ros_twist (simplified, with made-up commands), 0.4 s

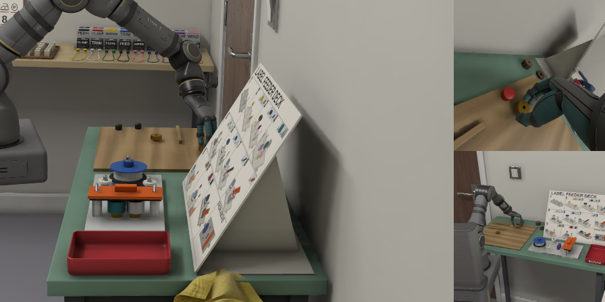R 534 -140 31, 0 0 -100, 9 -100 0, 28, tips 13 19 105, 20 60 106, 5 60 106. Base. Camera -42 -1750 541, 35 89 -29, 93 -35 5

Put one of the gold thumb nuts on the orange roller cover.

twist: {linear: {x: 0.000, y: -0.002, z: -0.008}, angular: {x: 0.00, y: 0.00, z: 0.00}}
gripper: {position: 0.006}
thumb: {thumb_x: 0.000, thumb_y: 0.002, thumb_z: 0.000}
index: {index_x: 0.000, index_y: -0.006, index_z: 0.000}
middle: {middle_x: 0.000, middle_y: -0.003, middle_z: 0.000}
cmd_vel: {linear: {x: 0.000, y: 0.000}, angular: {z: 0.000}}
